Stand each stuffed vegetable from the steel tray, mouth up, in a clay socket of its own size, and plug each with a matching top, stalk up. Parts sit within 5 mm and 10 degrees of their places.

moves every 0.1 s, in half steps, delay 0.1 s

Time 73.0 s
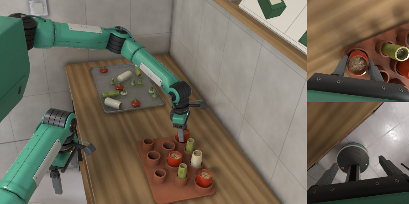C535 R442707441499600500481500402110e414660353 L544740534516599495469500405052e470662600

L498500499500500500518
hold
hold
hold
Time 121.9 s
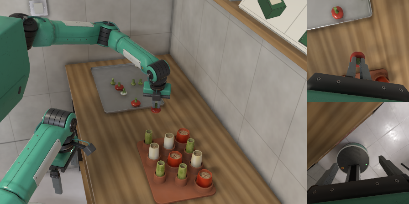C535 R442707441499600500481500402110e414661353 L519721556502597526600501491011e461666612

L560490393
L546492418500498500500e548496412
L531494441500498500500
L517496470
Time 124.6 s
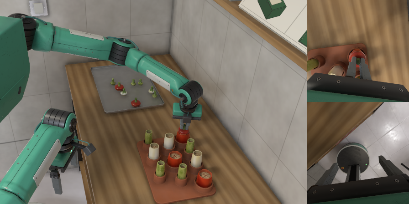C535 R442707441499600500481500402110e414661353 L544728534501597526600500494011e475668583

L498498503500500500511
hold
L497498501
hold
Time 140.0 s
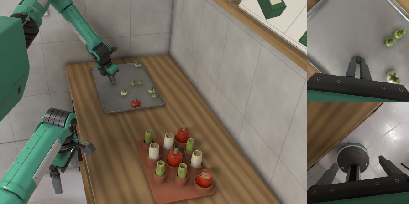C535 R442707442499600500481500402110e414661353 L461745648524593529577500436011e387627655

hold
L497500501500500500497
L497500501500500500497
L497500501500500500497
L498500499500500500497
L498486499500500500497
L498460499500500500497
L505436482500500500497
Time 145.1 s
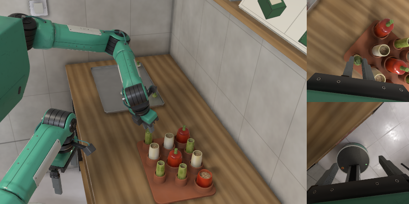C535 R442707441499600500481500402110e414661353 L508721525526593527572500430022e469665600

L485438541
L472450580
L465482609e444472593
L461514622500498500503e427478601
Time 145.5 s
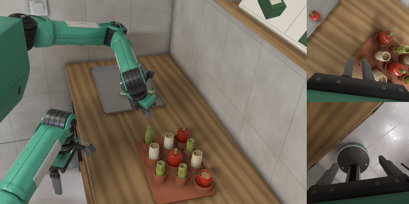C535 R442707441499600500481500402110e414661353 L503712540526593527571500430022e461659615

L460528624
L460530624
L458530623
L457530625
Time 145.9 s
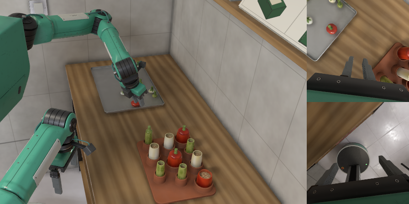C535 R442707441499600500481500402110e414661353 L495719568526593527572500431025e440654636

L458528623
L460528624500498500503
L460528624
L459528626
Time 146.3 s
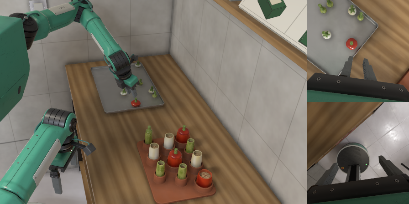C535 R442707442499600500481500402110e414661353 L486726595525593527573500431028e417645650

L458526623
L461526615
L468520594
L477514568
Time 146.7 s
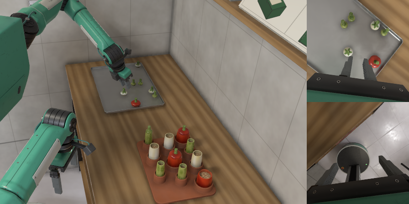C535 R442707442499600500481500402110e414661353 L478732620526593527573500431028e400634654

L487506535
hold
hold
hold
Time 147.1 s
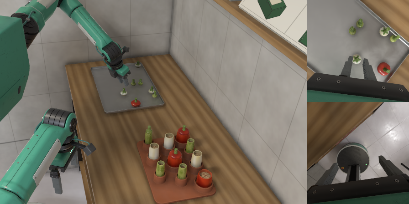C535 R442707442499600500481500402110e414661353 L477733625525593527573500431028e397633655

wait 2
L498496496
hold
L498498496
hold
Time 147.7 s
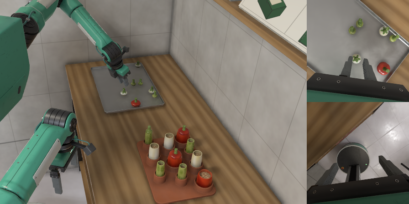C535 R442707442499600500481500402110e414661353 L477733624525593527573500431028e397633655

hold
L498524499
L498548499
L497550501
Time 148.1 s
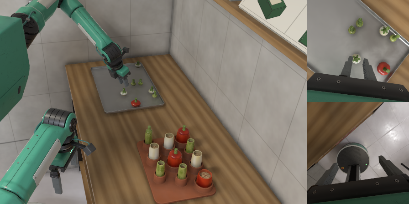C535 R442707442499600500481500402110e414661353 L477737624525593527573500431028e400635654

L496540499
L497520498
L497506498501500498500
hold
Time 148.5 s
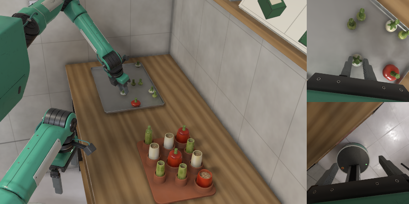C535 R442707442499600500481500402110e414661353 L477744624525593527573500431028e403637654

hold
hold
L498496499500500500480
hold
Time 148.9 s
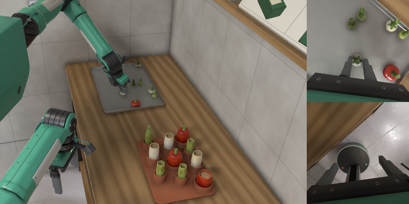C535 R442707442499600500481500402110e414661353 L477744624526593527573500431026e403637654

L498498499
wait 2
L498498499500500500497
L498498499500500500497
L498498499500500500497
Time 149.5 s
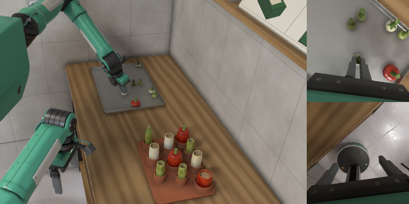C535 R442707442499600500481500402110e414661353 L477744624525593527573500431011e403637654

L498498499500500500497
L498498499501500498497
L498498499501500498497
L497498498500500500497
L498498499500500500497
L498498499500500500497
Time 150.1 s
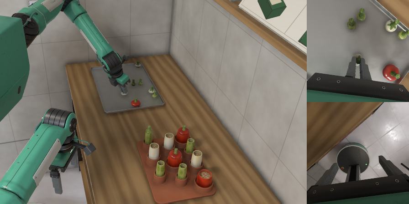C535 R442707442499600500481500402110e414661353 L477744624526593527573500431011e403637654

L498484499500500500497
L497458498500500500497
L500424488501500498497e468484508
L503396473
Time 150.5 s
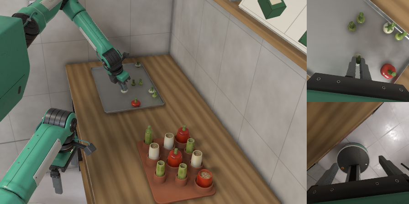C535 R442707442499600500481500402110e414661353 L477736624526593528573500431011e399634654

L511394447500502500500
L518418414499504502500
L528444387
L532466370500504500500
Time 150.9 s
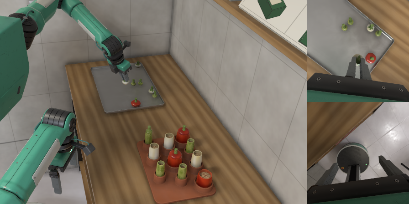C535 R442707442499600500481500402110e414661353 L481717606527593527571500430011e403637654

L531478368500506500500
L530480367500506500500e619552456
L528482368500504500500e624548442
L529482368500504500500e623548428
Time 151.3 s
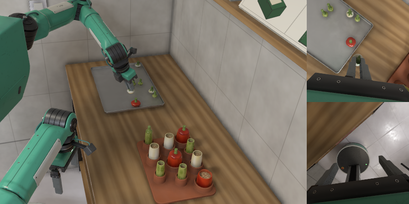C535 R442707442499600500481500402110e414661353 L488713578527593526569500427011e428648644

L530482367500506500500e621544417
L530482367e616538406
L530480367500504500500e609534395
L527480370500506500500e597524391
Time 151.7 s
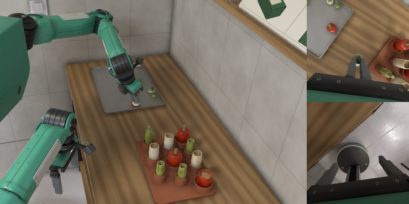C535 R442707441499600500481500402110e414661353 L495709549528593525566501425011e453657624

L530480367498506499500e590518384
L530480367498506499497e582500381
L529486371498504499497e573482380
L527498377501504498500e558490385
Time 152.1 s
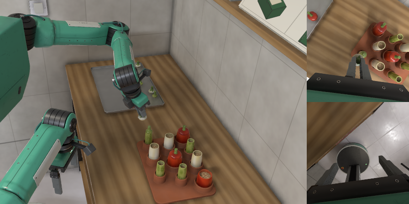C535 R442707441499600500481500402110e414661353 L502706520529593524563500423011e471657599

L520518403499504497500e538506405
L509542446498502499500e514524449
L504544483
hold
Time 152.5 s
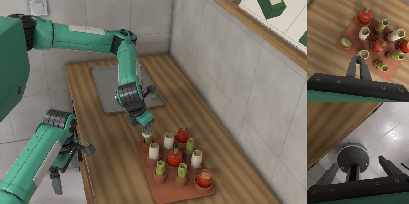C535 R442707441499600500481500402110e414661353 L505713505529593524562500422011e476660585

L498504503
hold
hold
hold
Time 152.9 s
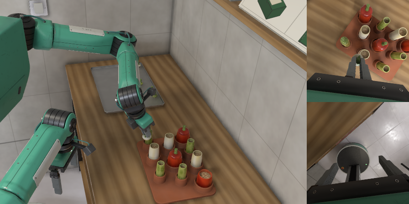C535 R442707441499600500481500402110e414661353 L505713506530593523562500421011e476660585

hold
L499500504
L498500506
hold
hold
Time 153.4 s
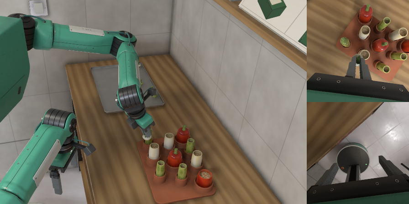C535 R442707441499600500481500402110e414661353 L505714506530593523562500421011e476660586

hold
L523506494
L545516486
L536524488
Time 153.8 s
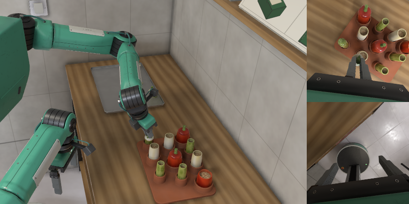C535 R442707441499600500481500402110e414661353 L510715505530593523562500422011e476661584

L517524492
L506520499
L499518502
L497516501
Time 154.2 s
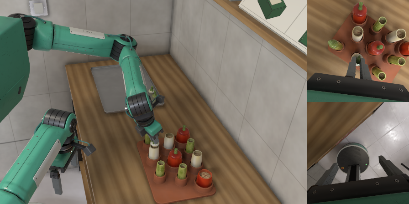C535 R442707441499600500481500402110e414661353 L513721504530593523562500421011e476663582

L497514501
L497508501
L499502502500500500511
L499500502
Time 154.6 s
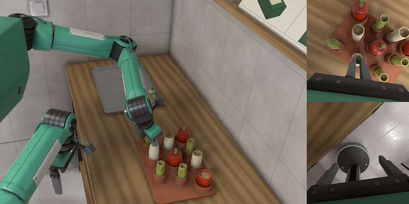C535 R442707441499600500481500402110e414661353 L513723504530593523562500421022e476664582

hold
hold
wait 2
L499472502
L498444511
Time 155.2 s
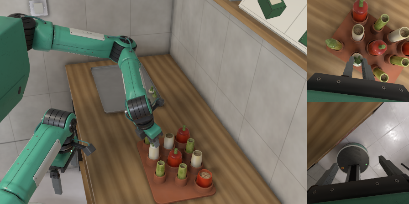C535 R442707441499600500481500402110e414661353 L513723504529593523562500421022e476663582

L493434543
L489444583499500502500
L485472614499502502500e463474605
L484500631499502502500e449482612
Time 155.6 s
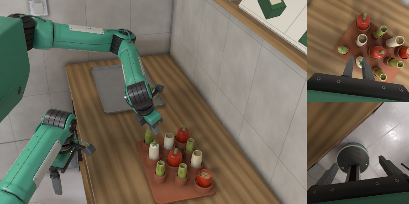C535 R442707441499600500481500402110e414661353 L512710516529593523562500421022e472657598

L484514635498502503500e435488615
L484516635498502503503
L484516631
L484516631499502502500
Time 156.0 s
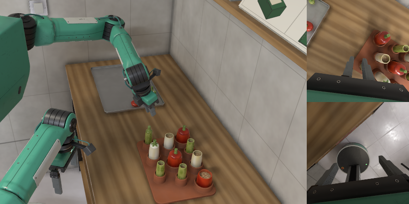C535 R442707442499600500481500402110e414661353 L509714546528594521560500420025e455654623

L483514632
L482514634
L484516635499502502500
L485516633
